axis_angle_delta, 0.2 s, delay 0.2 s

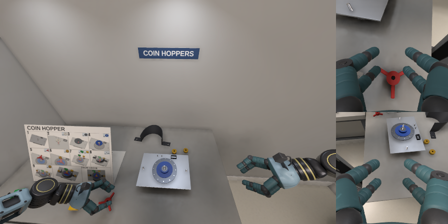R 286 -301 227, 20 76 -62, 97 -26 0, 38, tips 19 -27 131, 19 27 131, -19 27 131, -19 -27 131. L 329 231 61, 4 -77 -64, -100 -5 -1, 40, tips 19 28 131, 19 -28 131, -19 -28 131, -19 28 131. Base. Camera 137 -9 664, 77 -8 -63, -11 -99 0

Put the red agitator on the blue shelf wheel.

right position: 0.0 0.0 0.0; thumb: 0.0 0.0 0.0; index: 0.0 0.0 0.0; middle: 0.0 0.1 0.0; ring: 0.0 0.0 0.0
left position: -0.4 1.3 -1.0; rotation: 0.34 -0.04 -0.94 1.5; gripper: 4.0; index: 0.0 0.0 0.0; middle: 0.0 0.0 0.0; ring: 0.0 0.0 0.0
base: 0.0 0.0 0.0
